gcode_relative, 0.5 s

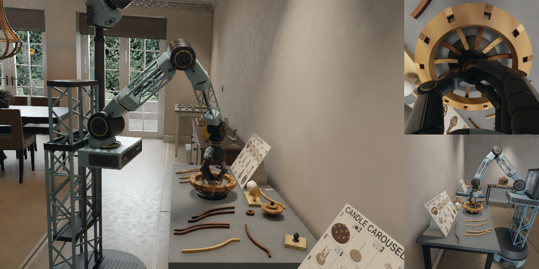R 588 203 102, 0 1 -100, -96 28 0, 34, tips 0 -26 174, 30 20 175, 0 31 178, -30 20 175. Base. Camera 655 -1475 674, -8 98 -20, 99 10 5

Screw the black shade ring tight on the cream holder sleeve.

G91 G1 X-2.2 Y-1.6 Z-0.3 A-0.2 B0.1 C-51.1 S18.2
M100 (thumb) 0.0 2.8 0.1
M100 (index) 0.0 -3.1 0.2
M100 (middle) 0.0 -4.6 -0.7
M100 (ring) 0.0 -3.1 0.2
